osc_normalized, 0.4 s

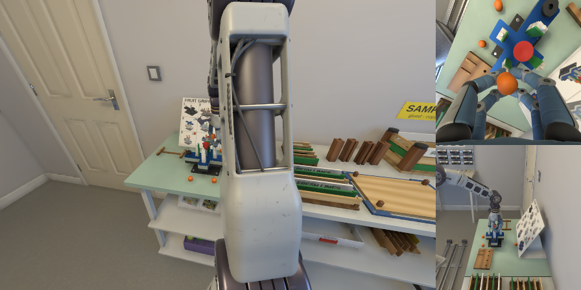R 674 -376 148, 0 0 -100, 90 -43 0, 3, tips 18 -8 145, 18 10 144, -18 5 143, -18 -5 143. Base. Head -52 31. Camera 295 119 511, 52 -68 -51, -79 -61 0

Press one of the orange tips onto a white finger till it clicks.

[0.000, 0.000, 0.000, 0.000, 0.000, 0.000, 1.00, 0.000, -0.034, 0.024, 0.000, 0.054, 0.044, 0.000, 0.051, 0.038, 0.000, -0.051, 0.039, -0.001, 0.000, -0.001, 0.000, 0.000]
